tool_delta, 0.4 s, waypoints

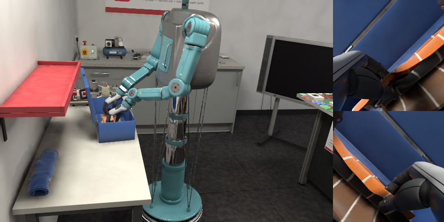R -309 720 1692, -5 100 -2, -93 -5 -36, 2, tips 15 43 125, 21 60 126, 4 60 126. L -256 721 1524, -5 100 -1, 96 5 26, 6, tips 15 -44 125, 22 -65 125, 4 -64 125. Base. Camera 768, 2 37 93, 100 -6 0

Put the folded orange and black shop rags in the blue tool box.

R500500496499499500594t500444497i500546498m500546499 L500502495501500500590t500557498i500458499m499461501 B500500500
